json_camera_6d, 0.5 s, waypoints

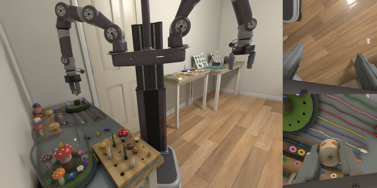R -468 -16 911, 8 94 32, 96 1 -29, 35. L 591 -162 759, 8 94 32, 99 -5 -10, 94. Base. Camera 1199, -8 -94 -32
{"right": {"position": [-0.468, -0.016, 0.911], "rotation": [0.274, -0.331, 0.903, 0.958, 0.015, -0.285], "gripper": 0.035}, "left": {"position": [0.591, -0.162, 0.759], "rotation": [0.075, -0.329, 0.941, 0.994, -0.052, -0.098], "gripper": 0.094}, "base": [0.000, 0.000, 0.000]}

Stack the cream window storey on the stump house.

{"right": {"position": [-0.548, -0.022, 1.032], "rotation": [0.281, -0.331, 0.901, 0.956, 0.019, -0.291], "gripper": 0.029}, "left": {"position": [0.590, -0.162, 0.760], "rotation": [0.075, -0.329, 0.941, 0.994, -0.053, -0.098], "gripper": 0.094}, "base": [0.000, 0.000, 0.000]}
